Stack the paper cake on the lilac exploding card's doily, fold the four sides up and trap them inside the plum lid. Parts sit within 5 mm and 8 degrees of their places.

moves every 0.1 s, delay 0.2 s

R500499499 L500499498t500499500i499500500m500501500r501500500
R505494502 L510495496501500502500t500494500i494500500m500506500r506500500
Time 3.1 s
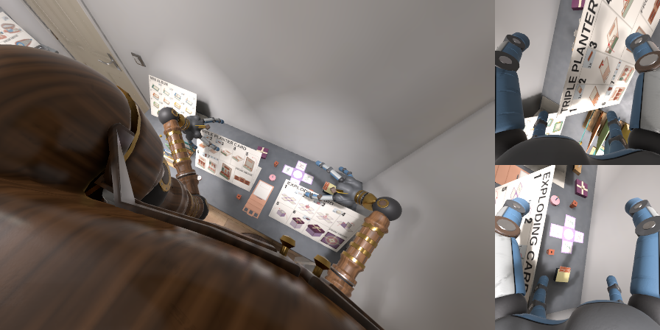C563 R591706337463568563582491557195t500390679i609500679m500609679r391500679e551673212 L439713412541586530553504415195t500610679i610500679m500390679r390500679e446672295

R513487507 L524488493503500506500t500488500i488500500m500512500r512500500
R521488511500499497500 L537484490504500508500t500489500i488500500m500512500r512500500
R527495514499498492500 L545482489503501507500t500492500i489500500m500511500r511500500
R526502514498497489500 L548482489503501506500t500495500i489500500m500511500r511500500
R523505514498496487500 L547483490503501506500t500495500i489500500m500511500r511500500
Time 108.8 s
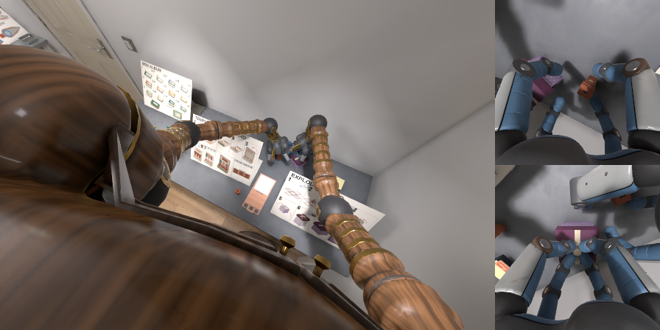C563 R575733389500600500526500597019t500481678i519500679m500519678r481500678e566649285 L550745393537592490419527448078t500549679i549500679m500451679r451500679e437639356

Rt500498500
R500497498t500497500i503500500m500503500r497500500 L500498499
R502489497t500492500i508500500m500508500r491500500 L499491499502500500500
R506479495501500500500t500487500i513500500m500513500r486500500 L498484499504499501500
R512472491503500499500t500484501i517500501m500517501r483500501 L497480499505499501500
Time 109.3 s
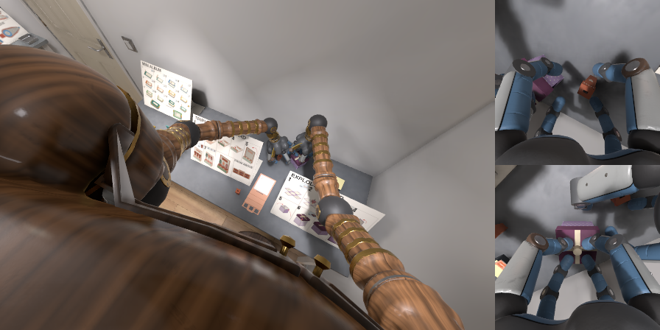C563 R575731388500600500526500597034t500473678i526500679m500526678r474500678e566649284 L550744393537592491419528448078t500549679i549500679m500451679r451500679e436639356

R519470487506500498500t500487501i514500501m500514501r486500501 L497478500506499501500
R526470483510500497500t500492500i509500500 L496478500506499502500e491491506
R531473480512500497500 L496479500506499502500
R532477479513500496500 L496480501506499501500
R530482481513500496500 L496482501505499501500
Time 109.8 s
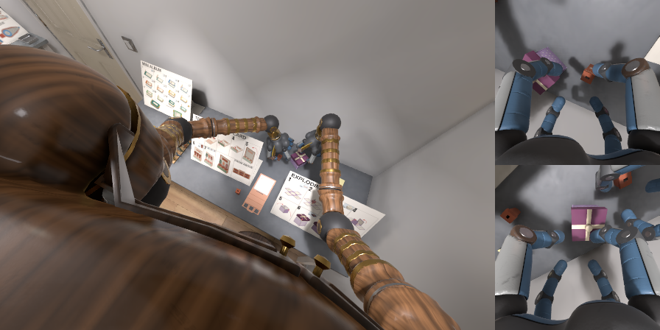C563 R586715382504599515525485596069t500455679i544500679m500544679r456500679e568659269 L548732394535594502419531450078t500549679i549500679m500451679r451500679e429636358

R525487484513500496500 L496485501506499502500
R521490486513500496500 L496487500506499502500
R513494491509500497500 L498492499504499501500
R505498496
hold
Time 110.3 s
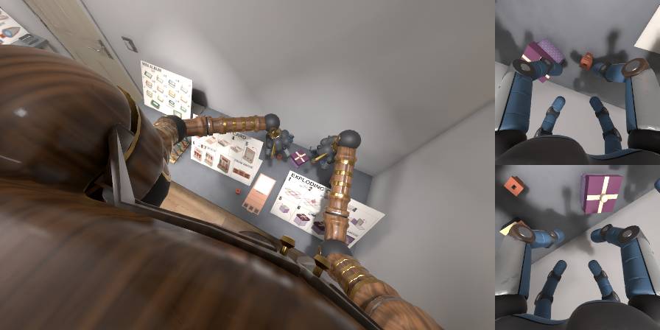C563 R599708376510593537523462590070t500455679i545500679m500545679r455500679e566667252 L545725396533594513420535451079t500549679i549500679m500451679r451500679e425635359

hold
hold
hold
R500499497 L500498497
R501499497 L501498497
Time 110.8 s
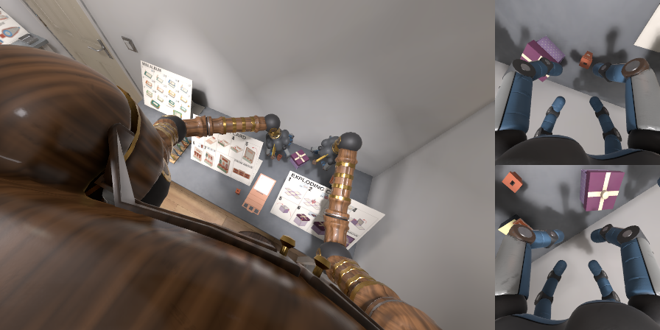C563 R599708376510592537523462590070t500455679i545500679m500545679r455500679e566667251 L545725396533594512420534451079t500549679i549500679m500451679r451500679e425635358

hold
hold
hold
hold
hold
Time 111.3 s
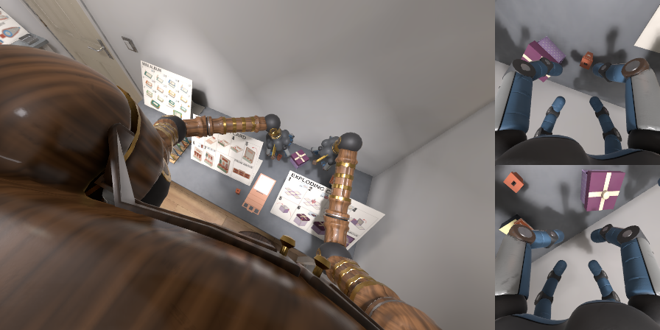C563 R599708376510592537523462590070t500455679i545500679m500545679r455500679e566667251 L545725396533594513420534451079t500549679i549500679m500451679r451500679e425635358

R500499498
hold
hold
hold
hold
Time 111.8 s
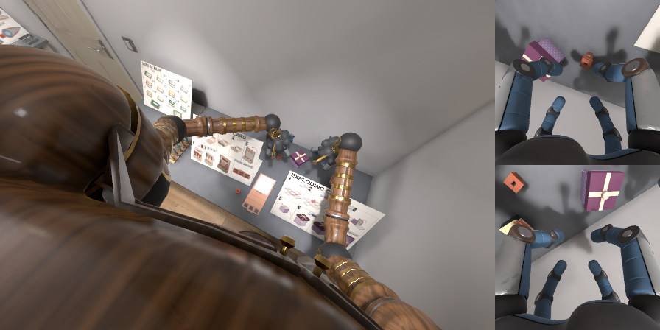C563 R599708376510592537523462590070t500455679i545500679m500545679r455500679e566667251 L545725396533594513420535451079t500549679i549500679m500451679r451500679e425635358

done
